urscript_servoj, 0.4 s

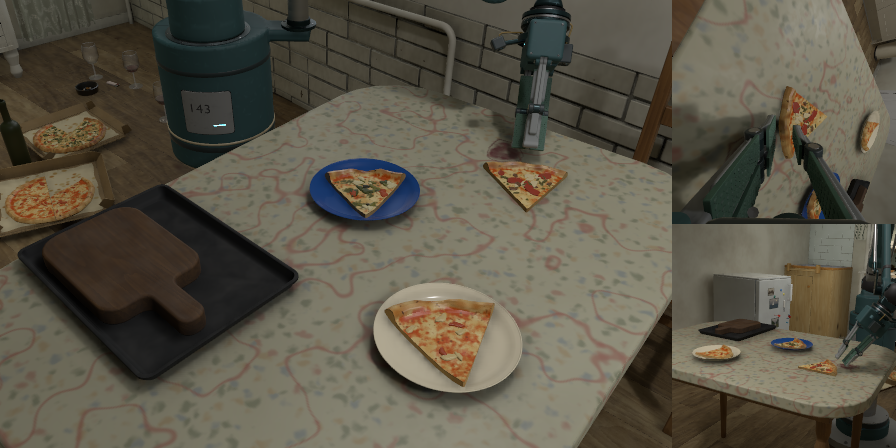R joints -70 37 143 -34 84 -8, 471 709 55, 56 -10 -82, 81 -15 57, 29. Torso joints 52. Camera 1551 373 652, -80 -3 -60, -4 100 0
servoj([-1.2202, 0.6474, 2.4983, -0.6005, 1.4682, -0.1420])
rq_move(210)
set_torso([0.052])

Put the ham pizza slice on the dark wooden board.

servoj([-1.1937, 0.6904, 2.5333, -0.5915, 1.4565, -0.1665])
rq_move(217)
